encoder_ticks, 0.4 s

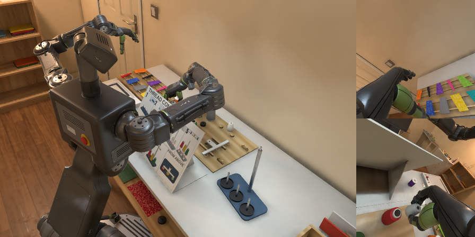R joints 96 17 -105 70 137 -72 -83, 476 3 145, 1 0 -100, -57 82 0, 23, tips 15 27 124, 24 65 125, 6 65 125, -10 41 57, -22 42 51. L joints 99 73 -76 104 71 -67 33, 543 372 329, 26 0 -96, -96 1 -26, 96, tips 15 12 123, 21 -106 124, 4 -106 125, -13 -107 122, -28 -104 102. Torso joints 451. Base. Camera -474 -771 1008, 62 49 -61, 63 -78 2
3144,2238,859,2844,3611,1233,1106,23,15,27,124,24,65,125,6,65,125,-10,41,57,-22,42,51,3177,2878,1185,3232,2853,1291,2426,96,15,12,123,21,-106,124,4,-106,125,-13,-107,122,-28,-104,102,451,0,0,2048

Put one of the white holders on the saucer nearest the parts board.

3167,2382,857,2900,3606,1065,923,8,17,42,120,23,58,123,6,60,123,-10,43,56,-21,42,51,3178,2878,1185,3230,2855,1290,2424,96,15,12,123,21,-106,124,4,-106,125,-13,-107,122,-28,-104,102,450,0,0,2048
